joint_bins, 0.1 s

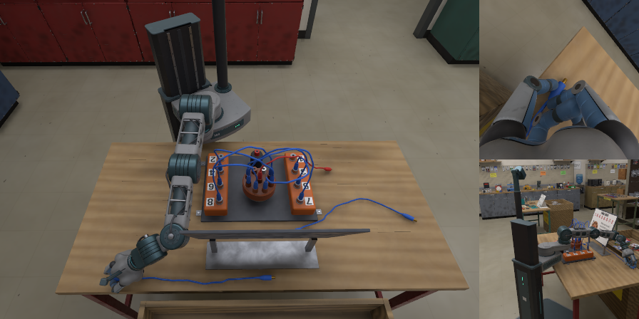R joints 38 -1 87 26 58 41 128, 486 -608 18, -29 -59 -76, -84 53 -9, 10, tips 0 -15 159, -15 0 129, 0 13 157, 23 0 97. Torso joints 570. Base. Camera 937 -404 990, -52 35 -78, 56 83 0

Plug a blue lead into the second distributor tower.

128 128 128 128 128 128 128 0 128 128 128 128 128 128 128 127 127 128 128 128 128 128 128 128
